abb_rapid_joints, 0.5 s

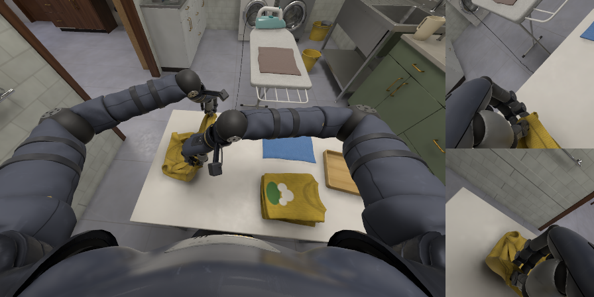R joints 74 22 -87 121 63 -61 22, 351 85 180, 0 0 -100, 18 98 0, 0, tips 17 44 122, 21 59 126, 4 57 125, -13 52 122, -28 54 110. L joints 74 30 -79 97 52 -70 49, 587 49 177, -5 0 -100, -94 34 4, 0, tips 17 -46 121, 23 -58 126, 4 -55 124, -13 -52 122, -28 -54 110. Torso joints 734. Base. Head 0 57. Camera 120 0 632, 54 0 -84, 0 -100 0
T_ROB_R: MoveAbsJ [74.4,21.8,-86.7,121.3,63.2,-60.5,21.7], vmax, fine, tool0;
T_ROB_R: g_MoveTo 0.0;
T_ROB_R: Set_thumb [16.8,44.2,121.7];
T_ROB_R: Set_index [21.0,58.9,125.5];
T_ROB_R: Set_middle [3.9,56.6,125.0];
T_ROB_R: Set_ring [-12.5,51.7,122.1];
T_ROB_R: Set_little [-27.6,53.5,109.6];
T_ROB_L: MoveAbsJ [74.0,29.7,-78.8,96.9,51.8,-70.3,48.9], vmax, fine, tool0;
T_ROB_L: g_MoveTo 0.0;
T_ROB_L: Set_thumb [17.0,-46.1,121.0];
T_ROB_L: Set_index [22.8,-57.7,125.5];
T_ROB_L: Set_middle [4.4,-54.9,123.9];
T_ROB_L: Set_ring [-12.7,-51.7,121.8];
T_ROB_L: Set_little [-27.6,-53.6,109.6];
Set_torso [733.7];
Set_base [0.0,0.0,0.0];
Set_head [0.0,57.2];

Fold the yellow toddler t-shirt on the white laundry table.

T_ROB_R: MoveAbsJ [81.3,14.5,-81.4,116.1,70.7,-63.2,23.4], vmax, fine, tool0;
T_ROB_R: Set_thumb [18.1,64.9,111.5];
T_ROB_R: Set_index [20.0,41.4,118.4];
T_ROB_R: Set_middle [4.1,49.0,121.7];
T_ROB_R: Set_ring [-12.5,52.4,122.0];
T_ROB_R: Set_little [-27.5,53.5,109.6];
T_ROB_L: MoveAbsJ [80.5,34.9,-74.8,95.9,63.0,-74.7,37.9], vmax, fine, tool0;
T_ROB_L: Set_thumb [18.8,-64.2,111.8];
T_ROB_L: Set_index [20.3,-40.9,118.6];
T_ROB_L: Set_middle [4.9,-50.3,121.9];
T_ROB_L: Set_ring [-12.7,-52.3,121.7];
T_ROB_L: Set_little [-27.5,-53.6,109.6];
Set_torso [732.7];
Set_head [-0.1,57.2];
